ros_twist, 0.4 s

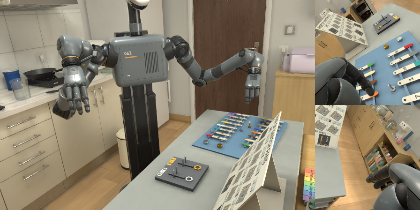R 480 -301 325, 0 1 -100, 100 0 0, 96, tips 17 -13 122, 29 106 123, 6 107 125, -18 107 121. L 320 504 152, 1 -1 -100, -80 60 -1, 7, tips 17 -30 124, 25 -62 125, 6 -44 75, -13 -40 66. Base. Camera 1334 -260 596, -91 24 -34, 28 96 -7

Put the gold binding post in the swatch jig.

right_twist: {linear: {x: 0.000, y: 0.000, z: 0.000}, angular: {x: 0.00, y: 0.00, z: 0.00}}
right_gripper: {position: 0.096}
right_thumb: {thumb_x: 0.000, thumb_y: 0.000, thumb_z: 0.000}
right_index: {index_x: 0.000, index_y: 0.000, index_z: 0.000}
right_middle: {middle_x: 0.000, middle_y: 0.000, middle_z: 0.000}
right_ring: {ring_x: 0.000, ring_y: 0.000, ring_z: 0.000}
left_twist: {linear: {x: -0.023, y: 0.020, z: -0.114}, angular: {x: 0.01, y: 0.00, z: -0.03}}
left_gripper: {position: 0.007}
left_thumb: {thumb_x: 0.000, thumb_y: 0.000, thumb_z: 0.000}
left_index: {index_x: 0.000, index_y: 0.000, index_z: 0.000}
left_middle: {middle_x: 0.000, middle_y: 0.000, middle_z: 0.000}
left_ring: {ring_x: 0.000, ring_y: 0.000, ring_z: 0.000}
cmd_vel: {linear: {x: 0.000, y: 0.000}, angular: {z: 0.000}}
